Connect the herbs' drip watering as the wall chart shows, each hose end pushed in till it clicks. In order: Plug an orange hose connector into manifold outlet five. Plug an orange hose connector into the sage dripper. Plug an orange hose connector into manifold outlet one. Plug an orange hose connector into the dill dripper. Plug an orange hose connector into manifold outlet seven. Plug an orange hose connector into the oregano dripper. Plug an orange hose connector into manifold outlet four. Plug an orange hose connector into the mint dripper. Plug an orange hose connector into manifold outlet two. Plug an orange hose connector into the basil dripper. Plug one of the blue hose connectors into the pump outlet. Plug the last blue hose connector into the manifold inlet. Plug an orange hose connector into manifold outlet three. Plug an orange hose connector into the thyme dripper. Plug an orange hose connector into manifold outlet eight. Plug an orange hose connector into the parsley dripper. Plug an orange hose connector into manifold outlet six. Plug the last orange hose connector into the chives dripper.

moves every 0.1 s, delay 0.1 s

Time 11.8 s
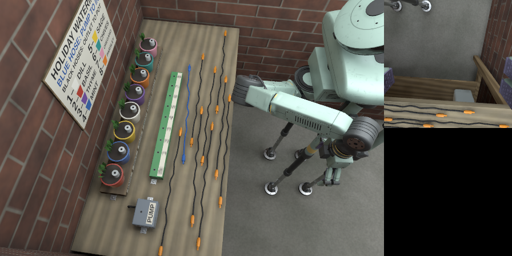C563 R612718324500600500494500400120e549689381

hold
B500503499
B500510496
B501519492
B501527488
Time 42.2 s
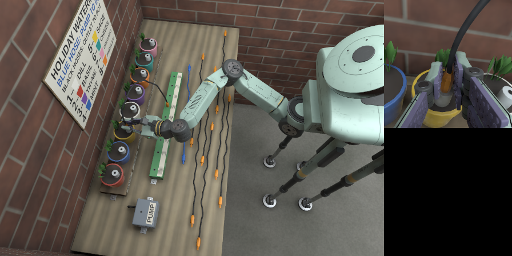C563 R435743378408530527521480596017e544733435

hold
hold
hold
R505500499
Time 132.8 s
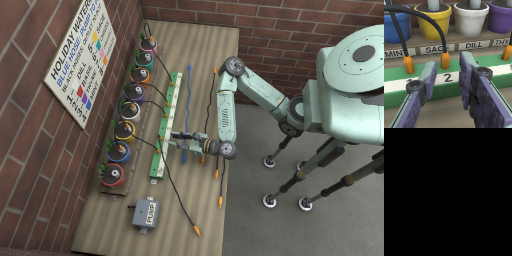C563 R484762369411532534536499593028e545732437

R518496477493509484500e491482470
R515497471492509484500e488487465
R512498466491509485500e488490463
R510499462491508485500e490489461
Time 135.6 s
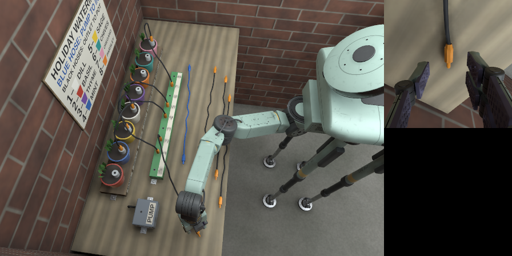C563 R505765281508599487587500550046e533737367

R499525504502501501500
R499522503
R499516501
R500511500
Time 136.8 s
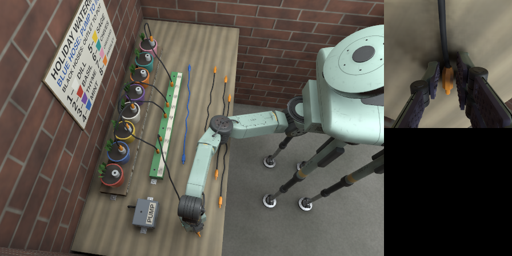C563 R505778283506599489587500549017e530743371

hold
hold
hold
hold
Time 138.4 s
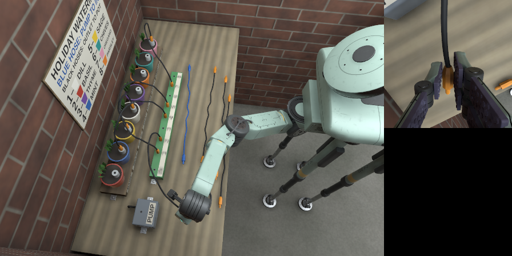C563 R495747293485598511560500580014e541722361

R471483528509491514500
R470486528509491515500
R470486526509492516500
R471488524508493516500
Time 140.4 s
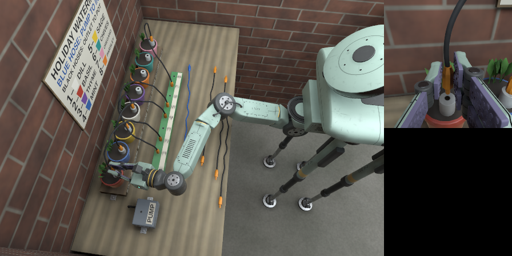C563 R430738328406518527528500596014e532730390

hold
hold
R500503500500500501500
R500506499501500502500
R500508500
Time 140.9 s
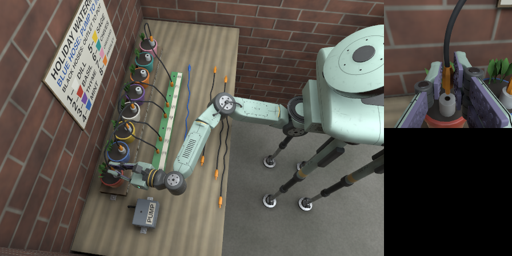C563 R430739328405517527528500596014e532731391

R500507499
R500507500
R500509500
R500511500
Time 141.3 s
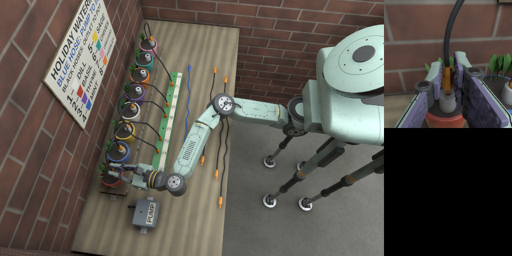C563 R430741328405516527528499596014e531732391

R499513500
R499513500500500498500
R498513500
R498513500499500495500
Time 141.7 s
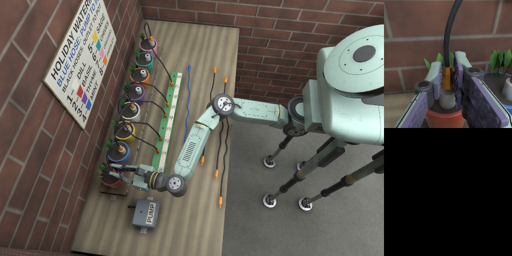C563 R430743328405515527528500596014e531733391

R498508500499500495500
R499504500499500497500
R500500500500500500500
R500499500500500501500
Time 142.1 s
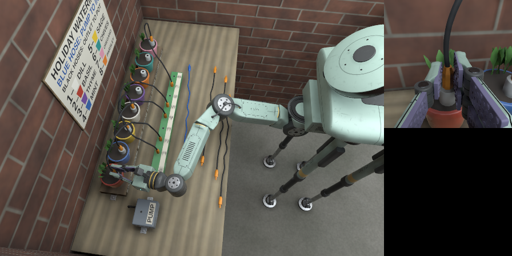C563 R430744328405518527528499596014e531733391

hold
hold
R499499500500500500514
hold
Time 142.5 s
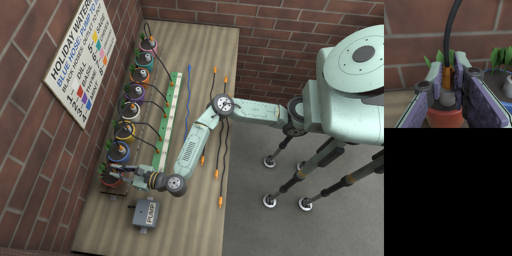C563 R430744328405517527528499596014e531733391

R500499500
hold
hold
hold
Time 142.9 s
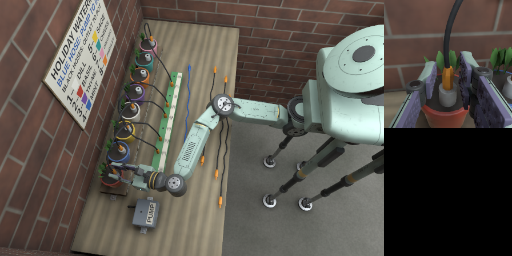C563 R430744328405517527528499596028e531733391

R501500500
R509499497
R520499494500500499500
R534498490500500498500
R545497488499500496500
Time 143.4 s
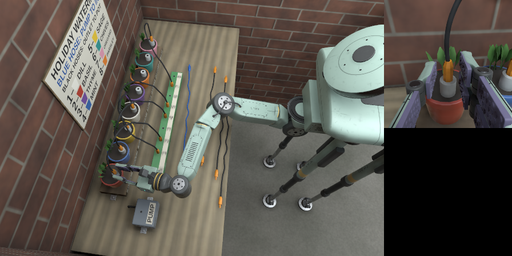C563 R436744326405518527527499596028e531732392

R551496485498500495500
R553496485498501493500
R553496485497501490500
R552495485496501487500
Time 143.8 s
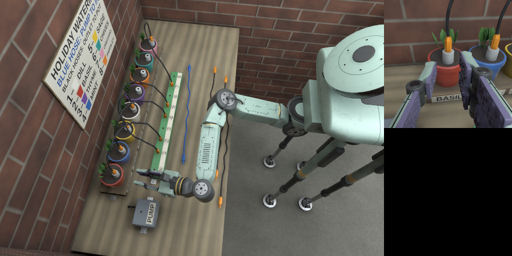C563 R461742319408528526527500596028e533727392

R545495487496502484500
R538496489496503481500
R529497492495503481500
R521497495494503481518
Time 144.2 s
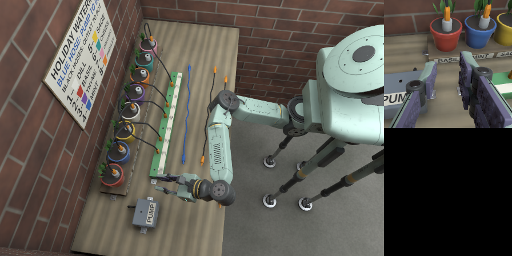C563 R476740315416548526529499596028e534725389

R516499498494503481500
R514500501494504482500
R512502505494505483500e501499497
R510503507493506483500e503494501
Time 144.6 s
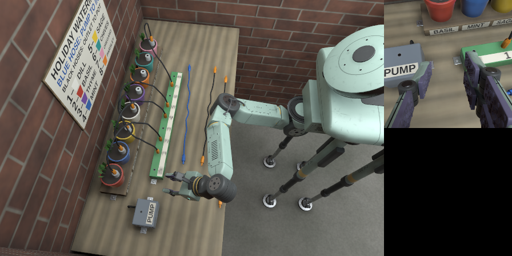C563 R483740315436573524535500594046e534725385

R509504511493506483500e503492505
R508505513493507483500e503493508
R507507515493508484500e502495511
R505508517492508485500e500497512
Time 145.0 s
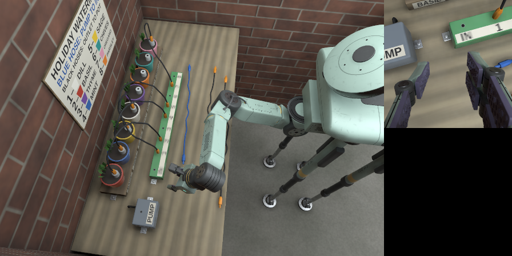C563 R486742319456587521543500590046e535722387

R504509519492509485500e500500516
R504510521492511486500e499503517
R504510521492512487500e498505519
R504510522492512488500e498508522
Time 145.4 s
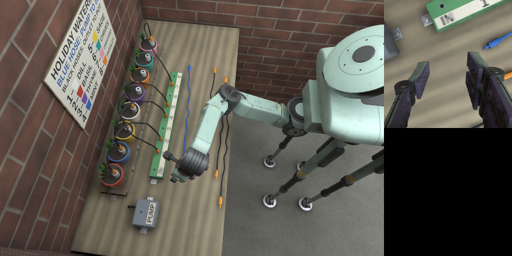C563 R489746328478596515556500583046e535722393

R503509521492513489500e500506523
R503510521492514490500e503501525
R503510522492515492500e503502528
R503510522492516493500
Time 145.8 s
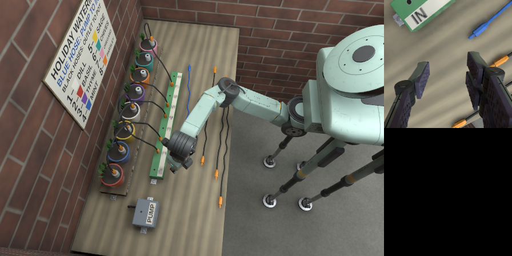C563 R490750337494600505571500570046e535724403

R503510521493516494500
R503510521493517494500
R503509520494517496500
R502509519495518497500
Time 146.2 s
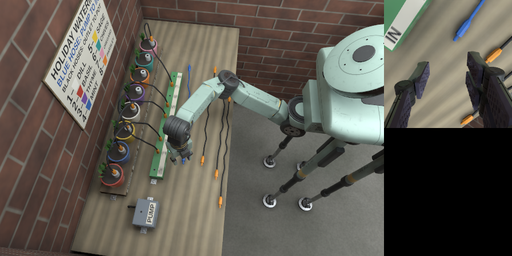C563 R491754346503600495586500551046e537728416

R502510518495518497500
R502510516496518498500
R502511515497519499500
R501511513498519499500
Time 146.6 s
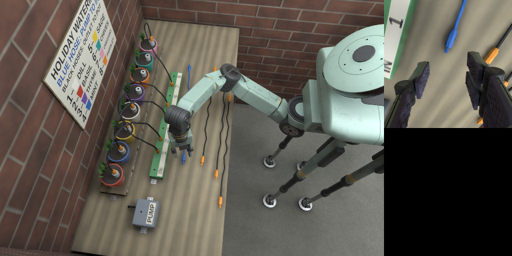C563 R492758353503599487597500526046e540731427

R500512510498518499500
R500511506499516500500
R501510503499513500500
R500507501500508500500
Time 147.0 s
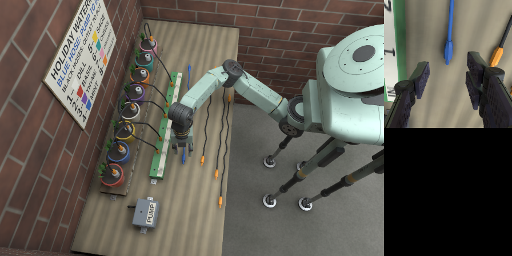C563 R493763357500599485600500500046e543733434

R500504500500504500500
hold
hold
R500506502500500500482
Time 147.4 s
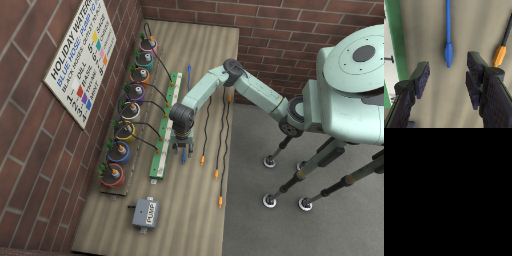C563 R493765357499599484600500495046e544733436

R500513503
R501520504e499514506
R501524504
R500522503
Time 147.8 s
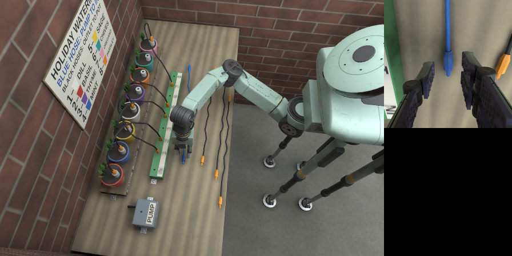C563 R493771358499599484600500494029e544736438

R500516501
R500511500
R500508501
hold
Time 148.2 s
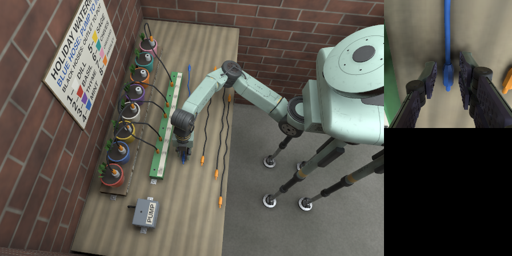C563 R493778359499599484600500495028e544741440

hold
R500500499500500500472
hold
R500500500
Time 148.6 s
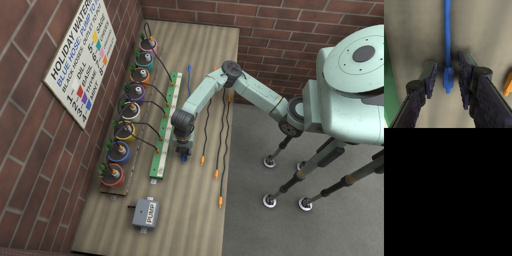C563 R493778359499599484600500495026e544741440

hold
hold
hold
hold
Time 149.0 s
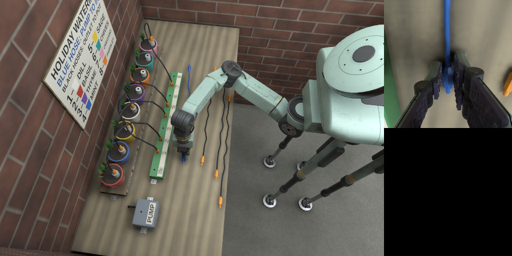C563 R493778359499599484600500494014e544741440

hold
hold
hold
R500492500502497500500
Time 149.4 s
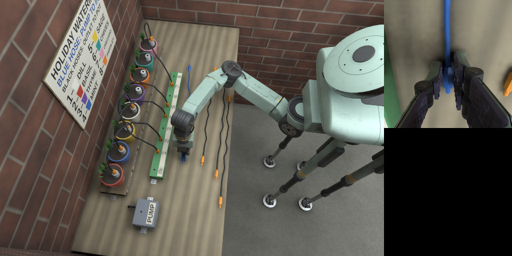C563 R493778359499599484600500494014e544741440

R500484499504493500500
R501476495506489500500
R502475489508486500500
R503477481509484501500
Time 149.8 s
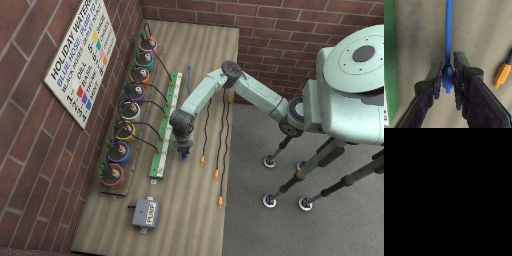C563 R493771358500600491600500506014e543737436

R505480474510484502500
R506485470510485503500
R506488466510484503500
R506492462510484504500
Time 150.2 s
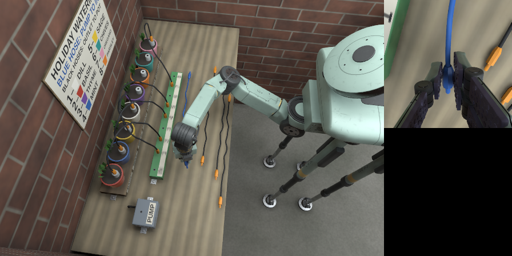C563 R495763346498600505596500529014e539728421

R506494460511485505500
R507495459510485506500e495492454
R507496458510485506500
R507497457510486507500
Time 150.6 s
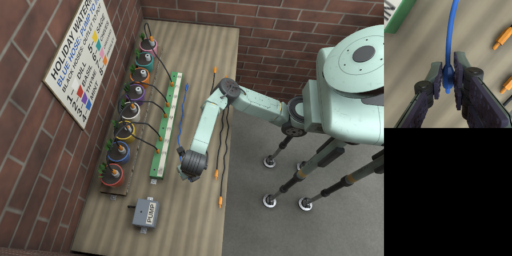C563 R498760327487597521585500553014e535722397

R507496456510486508500
R506495457510486509500
R505495458510486509500
R503496460509486510500
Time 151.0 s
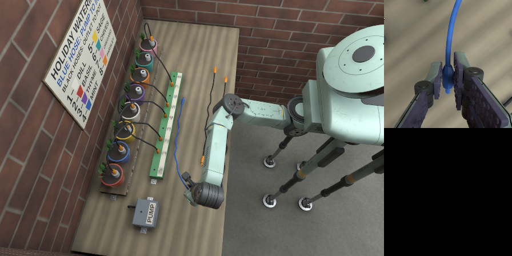C563 R501758309471591531572499569014e538719376

R500495464509487511500
R496494468509487512500
R492495472508487512500
R485495478508488512500
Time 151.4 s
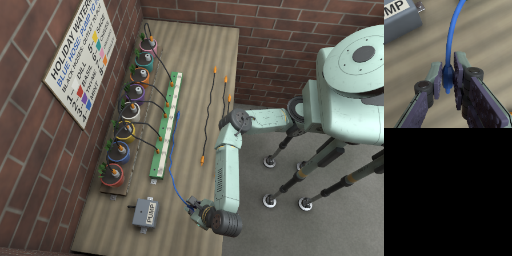C563 R500756296454581535560499580014e542718364

R478493484508488513500
R471493493507488514500
R464493500507488515500
R461495505506489514500e493501513
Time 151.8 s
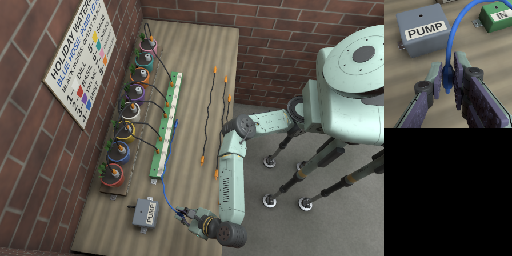C563 R488753290431564534544500590014e545717359

R459496506506489515500e488509516
R461499507506489516500e484516519
R463501506505490516500e485517519
R466503505504490516500e485517519
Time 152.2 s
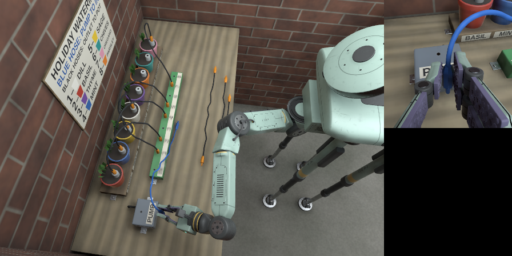C563 R474752292416547528531499595014e541721363

R469505505504491516500e487516518
R470506505503492517500
R474506504503492515500
R481505503502494511500
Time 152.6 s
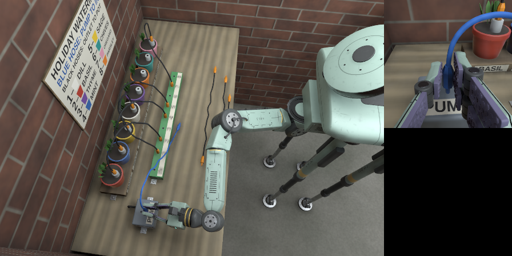C563 R459754294404522517518500598014e535728371

R489504502501496507500
R495503501
R498501501500499501500
hold
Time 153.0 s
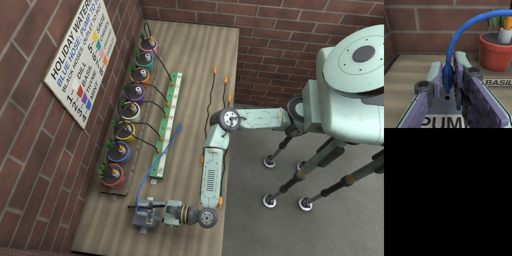C563 R456755295402515514514500599014e534729373

R500500500
hold
hold
hold
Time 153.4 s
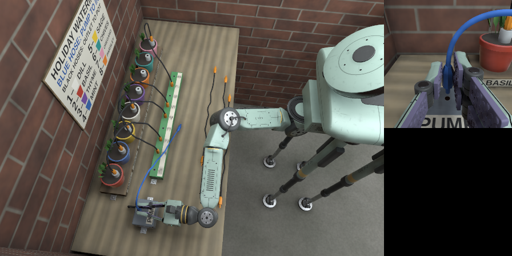C563 R456755295402515514514500599014e534729373

hold
hold
hold
hold
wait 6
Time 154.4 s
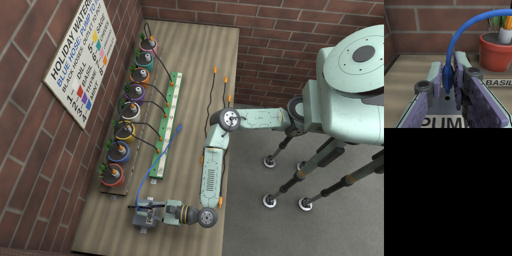C563 R456755295402515514514500599014e534729373

hold
hold
hold
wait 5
R500503500501500500500
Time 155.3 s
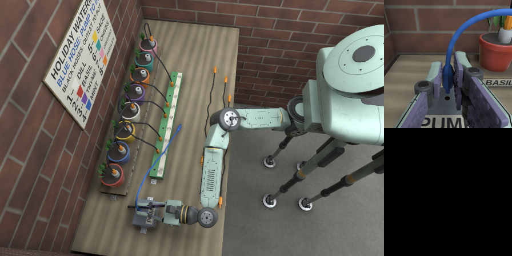C563 R456755295402515514514500599014e534729373

R500505499
R500506499
R500506500
R500507500
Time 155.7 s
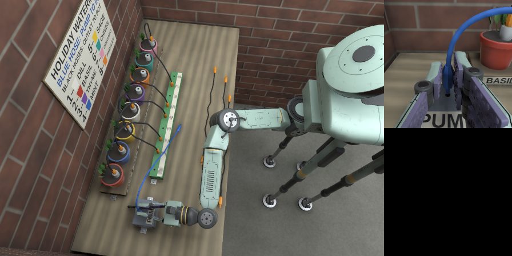C563 R456757294402515514514499599014e534729373

R500509500
R500510500
R500513500500500499500
R499513500500500498500
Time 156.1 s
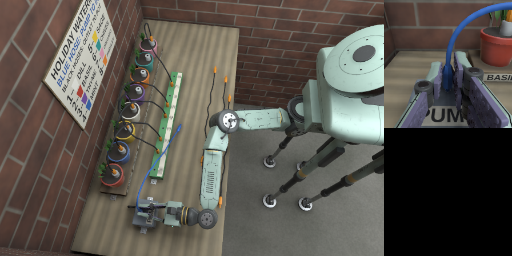C563 R456760295402514514514500599014e533731372

R499513500500500497500
R498512500500500495500
R498508500500500495500
R499503500500500497500
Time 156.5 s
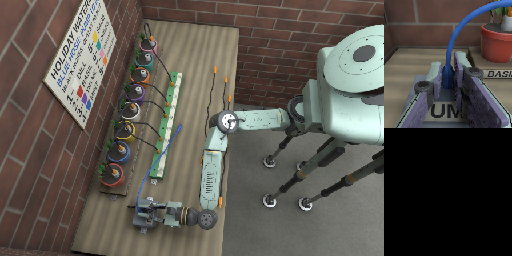C563 R456761295402516514514500599014e533732372

R500499500500500501500
R500498500
hold
hold
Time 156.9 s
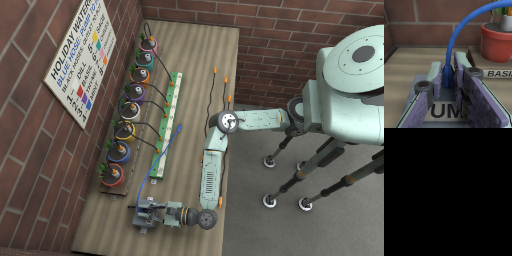C563 R456761295402516514514500599014e533732372

R500498500500500501514
hold
hold
hold
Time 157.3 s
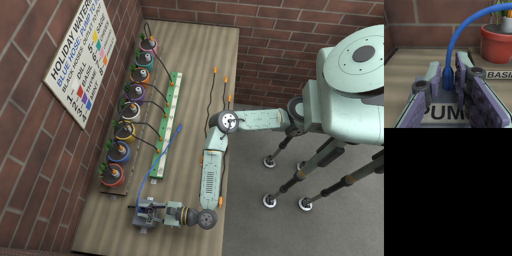C563 R456761295402515514514500599025e533732372

hold
hold
R505499499500499499500
R514497498500498498500
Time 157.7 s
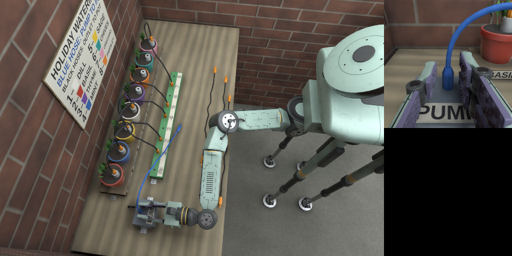C563 R456761294402516514514500599028e533732372

R525493496500496495500
R533491495499492490500
R535490495499489487500e499493525
R531492495500488485500e496502525
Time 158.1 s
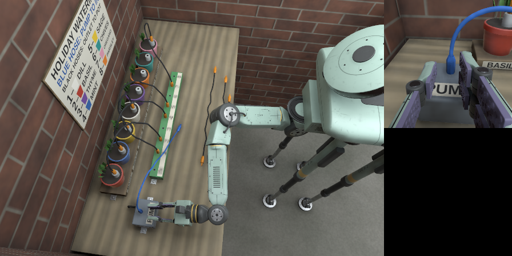C563 R468758293403525505505500600028e534727377

R524495498501488485500e494509526
R520496504501488485500e495508529
R516497513501488485518e498504534
R512499520502488485500
